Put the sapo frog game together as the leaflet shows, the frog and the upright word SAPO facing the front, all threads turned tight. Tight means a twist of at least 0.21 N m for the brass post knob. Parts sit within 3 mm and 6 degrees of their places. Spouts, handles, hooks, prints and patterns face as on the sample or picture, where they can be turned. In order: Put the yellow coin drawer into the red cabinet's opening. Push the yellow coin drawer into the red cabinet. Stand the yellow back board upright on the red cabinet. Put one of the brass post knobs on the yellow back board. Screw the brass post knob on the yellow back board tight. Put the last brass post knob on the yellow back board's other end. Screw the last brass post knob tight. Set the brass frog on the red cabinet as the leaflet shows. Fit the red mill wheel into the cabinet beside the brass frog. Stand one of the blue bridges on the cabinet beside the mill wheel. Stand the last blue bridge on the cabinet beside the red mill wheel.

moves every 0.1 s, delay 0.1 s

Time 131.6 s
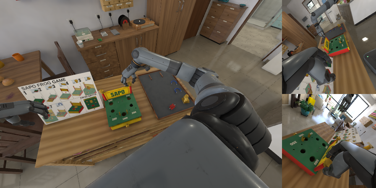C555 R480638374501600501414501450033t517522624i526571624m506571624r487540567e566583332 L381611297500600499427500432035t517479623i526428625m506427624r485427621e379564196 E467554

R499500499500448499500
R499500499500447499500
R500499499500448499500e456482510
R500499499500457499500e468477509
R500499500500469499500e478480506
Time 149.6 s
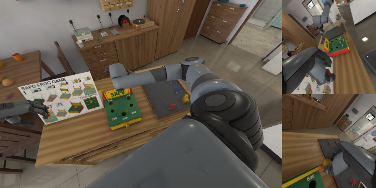C555 R480638375500600500554500584021t517526624i525564625m506563624r486543556e555575339 L381611297500600499427500432035t517479623i526428625m506427624r485427621e379564197 E467554

R499500501500489500500t500499500i500501500m500501500
R499500501500479500500t500499500i500502500m500502500
R499500500500465500500t501498500i500502500m500502500
R499500500501453500500t501498500i500503500m500502500e536477495
R500499499501449500500t500496500i500505500m500506500r500498504
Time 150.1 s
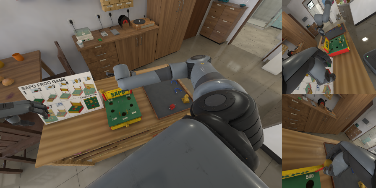C555 R480638375500600499524501597026t517523624i525567625m506566625r486543556e563572338 L381611297500600499427500432035t517479623i526428625m506427624r485427621e379564196 E467554

R501499498500449500500t500498500r500497506
R501500498500448500500t499500500r500498507e526472492
R500500499500449500500t500501500r500500506
R500499501500456501500r500500504
R500499500500463501500
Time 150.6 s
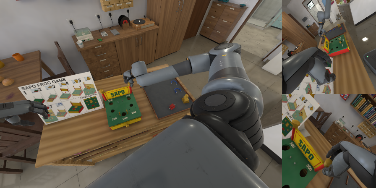C555 R479639374501600500433501574034t517521624i526571625m506572625r487540564e577558334 L381611297500600499427500432035t517479623i526428625m506427624r485427621e379564197 E467554

R500499501500467500500r500500501e492474507
R501499501500471500500r500500501
R501499502500474500500
R501500501500475500500
R500500500500475500500e492506504
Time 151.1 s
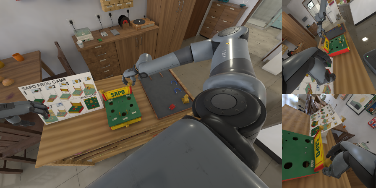C555 R480639375501600500402501522034t517522624i526571625m506572625r487540567e574546337 L381611297500600499427500432035t517479623i526428625m506427624r485427621e379564197 E467554

R500500499500471499500
R501500498500465499500
R500499499500461500500
R500501498500456500500
R500501499500450499500
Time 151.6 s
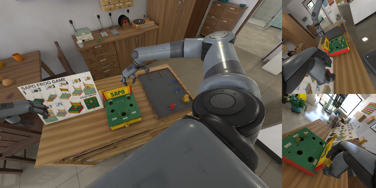C555 R480638375500600500407500463034t517522624i526571625m506572625r487540567e567552340 L381610297500600499427500432035t517479623i526428625m506427624r485427621e379564196 E467554

R500501499500448499500e453516510
R500501500500448499500
R501500500501448499500
R502500499501449498500e454504501
R502500500501459498500
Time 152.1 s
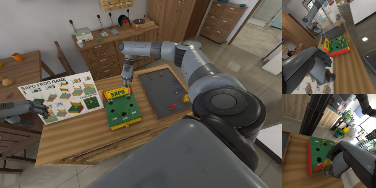C555 R480638374499600500478499402034t517522624i526571625m506572625r487540567e544561344 L381611297500600499427500432035t517479623i526428625m506427624r485427621e379564196 E467554

R501500501501469499500
R501501500501483499500
R501500501
hold
R501500500500500499500
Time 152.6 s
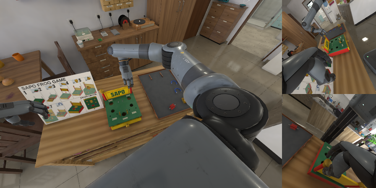C555 R480638374500600500525500403034t517522624i526572625m506572625r487540567e533562344 L381611297500600499427500432035t517479623i526428625m506427624r485427621e379564197 E467554

hold
hold
R499500500500501500500t500504500i500496500m500497500
R500500500500502500500t500506500i499494500m500495500
R500500500500503500500t500506500i499494500m500495500
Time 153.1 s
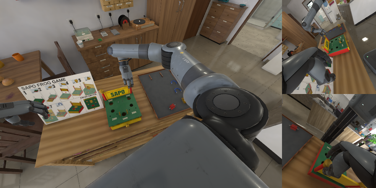C555 R480638374500600500525500403032t517522624i526571625m506571625r487540567e533562343 L381611297500600499427500432035t517479623i526428625m506427624r485427621e379564197 E467554

R500499500500503500500t500500499i499493500m500495500
R500499499500503500500i500496500m500495500
R500499499500505500500i500499500m500495500
R500500500500512500500i500499499m500494500
R500500500500521500500t500503500i500495499m500499499
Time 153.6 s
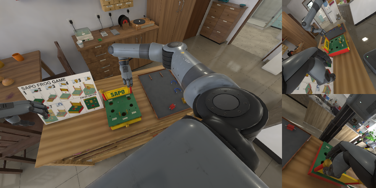C555 R480638374501600500516500401025t517523623i525565626m506563625r487540567e535562344 L381611297500600499427500432035t517479623i526428625m506427624r485427621e379564197 E467554

R500500501500534501500t501508499i499492498m500498498r500500498e527495502
R500500501500543501500t501513498i499491498m500496498r500500497
R501499500500536500500t502514497i499491497m500495498
R501499500500524501500r500500497
R500500500500518501500i499491497r500500497
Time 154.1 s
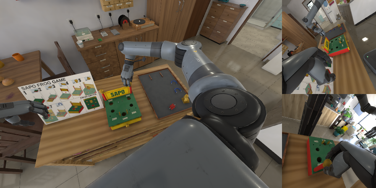C555 R479638374501600500456500410022t515525623i525563625m506562624r487540564e550560343 L381611297500600499427500432035t517479623i526428625m506427624r485427621e379564196 E467554

R500499500500517500500r500500497
R500499500500517500500t503511498i499492498m500496499r500500497e515493498
R500499500500519501500t502509498i499493498m500497499
R500499500500531501500t502510498i499492498r500501497
R500499500500543500500t502509498m500498499
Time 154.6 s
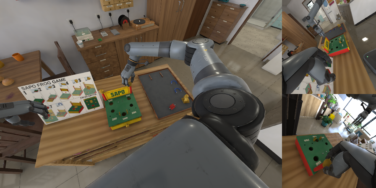C555 R479638374500600500427500432022t516524623i525563625m506561624r487541559e561557341 L381611297500600499427500432035t517479623i526428625m506427624r485427621e379564196 E467554

R501499499500545500500t502510498m500497499e531479491
R501499500500541501500t502511498r500501499
R500499500500535501500t503513497i499491497m500495498e515477493
R500499499500529501500r500501499
R500499499500524501500
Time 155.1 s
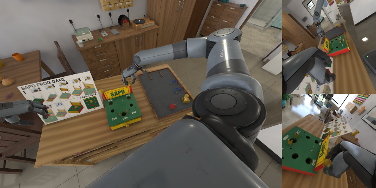C555 R480638375501600500400501496022t516525623i525563625m506562625r487542557e571547338 L381610297500600499427500432035t517479623i526428625m506427624r485427621e379564196 E467554

R500499499500522500500e505491497
R499499498500522500500
R499499497500526500500
R499499497500530500500
R499499498500532500500
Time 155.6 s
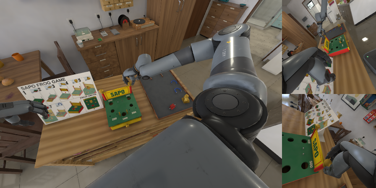C555 R480638375501600499409501542021t515525623i525563625m506562625r486543556e575547336 L381610297500600499427500432035t517479623i526428625m506427624r485427621e379564196 E467554

R499499498500538500500
R499500498501546500500
R499500499501550500500e480521508
R499500499500552500500
R498500500500552499500
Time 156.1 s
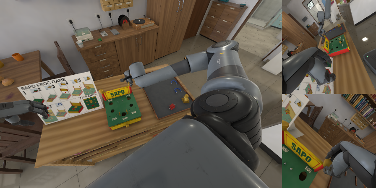C555 R480639375499600499475501597021t516525623i525564625m506562624r486543556e570561337 L381610297500600499427500432035t517479623i526428625m506427624r485427621e379564196 E467554

R498500500500551499500
R498500500500544499500e463519507
R498500500500534498500t505513497
R498499500500521498500
hold
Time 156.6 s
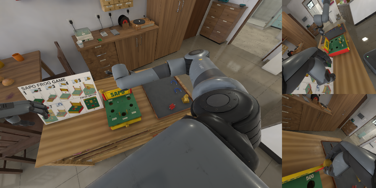C555 R480638375499600500548501588021t516525623i525563625m506562624r486543556e556569341 L381611297500600499427500432035t517479623i526428625m506427624r485427621e379564197 E467554

hold
R500500500500500500500
hold
hold
hold
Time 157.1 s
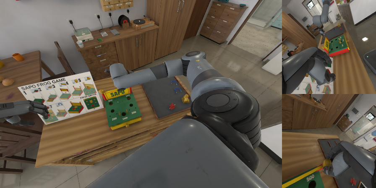C555 R480638375500600500554500584021t517525623i525563625m506561624r486543556e555570340 L381611297500600499427500432035t517479623i526428625m506427624r485427621e379564197 E467554

hold
R500500500500500500500
hold
hold
hold
R498500500500499499500t501508498i499494498m500498499
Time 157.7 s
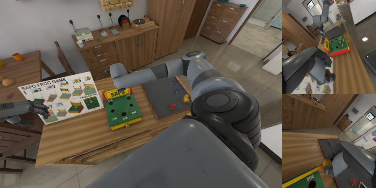C555 R481638375499600500554500584021t518525623i525563625m506561624r486543556e555570340 L381611297500600499427500432035t517479623i526428625m506427624r485427621e379564197 E467554

R497500501500497499500t500501500i500499500m500499500
R497500500500489500500t500499500i500501500m500501500
R497499500500479500500t500499500i500501500m500501500
R498500500500465500500t501498500i500502500m500502500
R499500499500454500500t500497500i500502500m500502500e535478494
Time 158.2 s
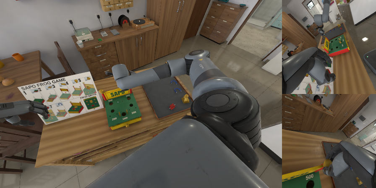C555 R480638375500600500532500595025t517523623i525565625m506564625r486543556e558568340 L381611297500600499427500432035t517479623i526428625m506427624r485427621e379564196 E467554

R500499498501449500500t500496500i501507500m500507499r500499503
R500499499500448501500t499498500m500508499r500498506
R501500499500448501500t499501500i500504499r500498507
R501499499500449501500m500502500r500499506e518476493
R501500500500456500500t500502500r500500504
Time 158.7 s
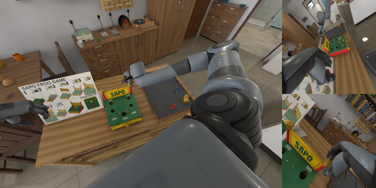C555 R479639375501600500440501580035t517521623i526572625m506573624r487540563e575557336 L381611297500600499427500432035t517479623i526428625m506427624r485427621e379564197 E467554

R500499501500463500500
R500500500500467501500r500500502
R500499501500471501500
R500499501500476500500
R500499501501478500500
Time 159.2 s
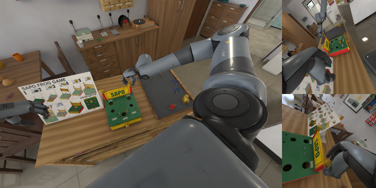C555 R479639375500600500404500527034t517522623i526572624m506572624r487540567e574545337 L381611297500600499427500432035t517479623i526428625m506427624r485427621e379564197 E467554

R501500500500479499500e494504503
R500500499500476499500e498518502
R501501498500468499500e495530503 Le500501500
R501500499500461500500
R501500499500455500500
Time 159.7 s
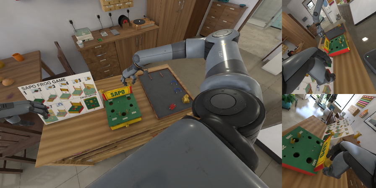C555 R480638374500600500405500469034t517522623i526572624m506572624r487540567e568553339 L381611297500600499427500432035t517479623i526428625m506427624r485427621e379564197 E467554

R500500500500451499500
R500501499500449499500
R500500499500447499500e450512508
R501501500501448499500
R501500500501448499500e450502503
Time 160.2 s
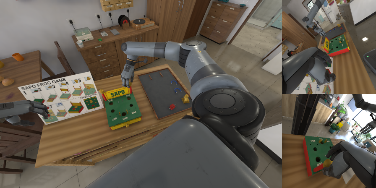C555 R480638374499600500462499407034t517522623i526572624m506572624r487540567e551561343 L381611297500600499427500432035t517479623i526428625m506427624r485427621e379564196 E467554

R501500500501455498500
R500499501501465498500
R501500501501479498500
hold
hold
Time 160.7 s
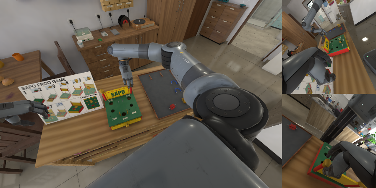C555 R480638374500600499525499403034t517522623i526572624m506572624r487540567e533562344 L381611297500600499427500432035t517479623i526428625m506427624r485427621e379564197 E467554

hold
hold
R500500500500501500500t500503500i500497500m500497500
R500500500500502500500t500505500i500496500m500496500
R500500500500502500500m500496500
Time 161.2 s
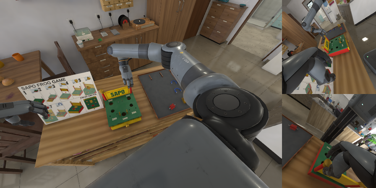C555 R480638374500600499524499403031t517523623i526571624m506571624r487540567e532562343 L381611297500600499427500432035t517479623i526428625m506427624r485427621e379564197 E467554

R501500500500502500500t500499500i500496500m500496500
R501500499500503500500i500496500m500496500
R500500499500506500500i500496500m500496500e504496500
R500500500500513500500i500496500m500496500
R500500500500521500500i500496500m500496500
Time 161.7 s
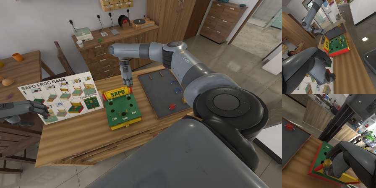C555 R480638374500600500515500401026t517523624i525565624m506564624r487540567e533561344 L381611297500600499427500432035t517479623i526428625m506427624r485427621e379564197 E467554

R500500500500535501500t500501500i500501500m500501500
R500500501500545501500t501508499i500498499m500498499r500500499e539494501
R501499501500537500500t501515497i500494498m500496498r500500497
R501499500500525500500t502519495i499491497m500492497
R499499500500519501500t502517496r500500497
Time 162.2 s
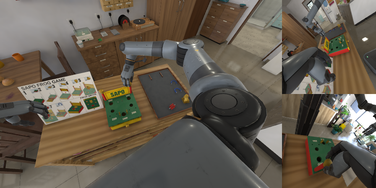C555 R480639374501600500455501411022t516526623i525564624m506564624r487540565e547559344 L381610297500600499427500432035t517479623i526428625m506427624r485427621e378564196 E467554

R499499499500518501500i499490497m500490496r500500497
R499499499500517501500t502511498i499493499m500493498r500500497
R500499500500520501500r500500497
R500499500500533500500t502513497m500494498r500500497e527487494
R500499501500544500500
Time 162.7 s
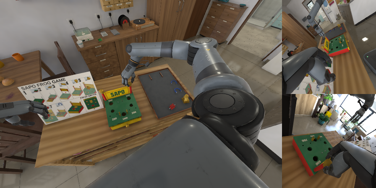C555 R480639374500600500424500435022t517525624i525564625m506563624r487540560e558558342 L381611297500600499427500432035t517479623i526428625m506427624r485427621e379564196 E467554

R500499501500543501500t502515496i499493497m500493497r500501498
R500499500500537501500t502516496i499491497m500492497r500501498e518478493 Le500500499
R500500501500534501500t502518495m500491496
R500499501500529501500r500501499
R500499500500525501500
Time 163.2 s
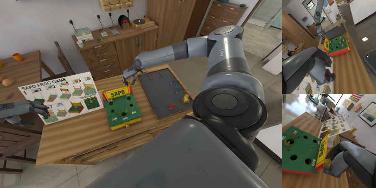C555 R480639375501600500400501503021t517526623i525564625m506562624r487541557e571547338 L381611297500600499427500432035t517479623i526428625m506427624r485427621e379564196 E467554

R499499500499523500500i499490497r500501499
R499499499499523500500t502516496i499491498m500492497
R500499499500523501500t503518495i499491497
R500499499500523501500m500491496
R500499499500523500500
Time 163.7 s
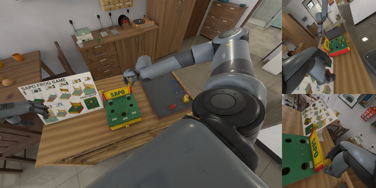C555 R480639374500600500411500546021t516526623i525564625m506563625r486543556e576548335 L381611297500600499427500432035t517479623i526428625m506427624r485427621e379564196 E467554

R499499500500523500500e501512499
R500499500500523500500
R500499499500523500500
R500499500500523500500
R500499500500523499500
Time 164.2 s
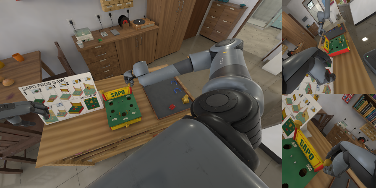C555 R480640375500600500439500579021t516526623i525564625m506563624r486543556e577555335 L381612297500600499427500432035t517479623i526428625m506427624r485427621e379565196 E467554

R500499500500524499500
R500499500500524500500e489509505
R500499500500523500500
R500499500500523499500
R500499500500524499500
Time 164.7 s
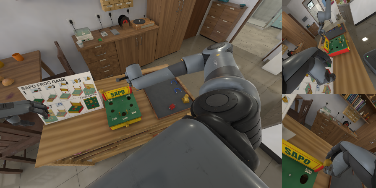C555 R480639375499600500478500597021t516526623i525564624m506563624r486543556e572560337 L381611297500600499427500432035t517479623i526428625m506427624r485427621e379564196 E467554

R500499500500524499500
R500500500500523499500e483508505
R500500499500497500500t506517495
hold
hold
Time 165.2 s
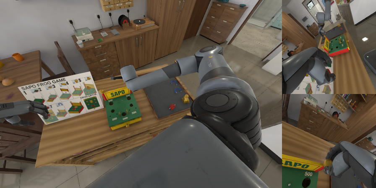C555 R480639375499600500497500600021t516526623i525564624m506563624r486543556e567563338 L381611297500600499427500432035t517479623i526428625m506427624r485427621e379564196 E467554

hold
hold
R499499500500499500500t503514497i499492498m500493497
R499499499500498500500t501505499i500497499m500497499
R498499499500497500500t500499500i500501500m500501500
